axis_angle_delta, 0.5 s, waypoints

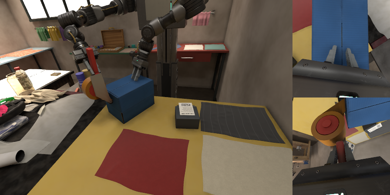R 742 -177 1127, 33 58 -74, -89 46 -2, 22. L 541 -71 1008, 40 -32 -86, -63 -78 0, 31. Base. Camera 1247 280 1366, -78 -31 -54, -32 94 -8

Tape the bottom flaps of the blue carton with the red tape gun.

right position: -0.3 0.2 1.3; rotation: 0.50 0.86 0.08 1.8; gripper: 0.0
left position: 0.0 0.2 -0.5; rotation: 0.88 0.45 0.10 0.4; gripper: 3.0
base: 0.0 0.0 0.0
